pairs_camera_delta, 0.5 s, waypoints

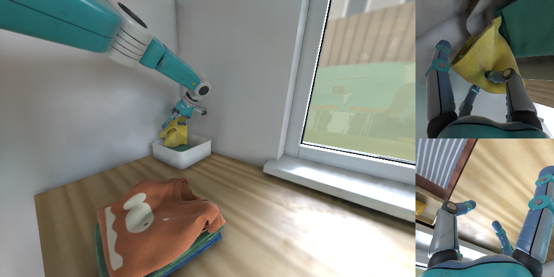R 376 150 19, -1 95 30, -65 -24 72, 45, tips 0 -30 123, 96 0 109, 0 29 123, -93 0 111. L -146 -76 687, -54 60 59, 67 73 -13, 7, tips 0 9 120, 76 0 122, 0 -12 121, -75 0 122. Base. Head 38 18. Camera 295, 0 -95 -31

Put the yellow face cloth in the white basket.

R: position x=+0 y=+0 z=+0 grip=-1 thumb thumb_x=+0 thumb_y=+0 thumb_z=+0 index index_x=+0 index_y=+0 index_z=+1 middle middle_x=+0 middle_y=-1 middle_z=+0 ring ring_x=-3 ring_y=+0 ring_z=-2 | L: position x=+7 y=-2 z=-7 rotation rx=+3.1 ry=-1.4 rz=+6.3 grip=-7 thumb thumb_x=+0 thumb_y=-13 thumb_z=-8 middle middle_x=+0 middle_y=+22 middle_z=-15 ring ring_x=+0 ring_y=+0 ring_z=+0 | base forward=+0 left=+0 turn_left=+0.0
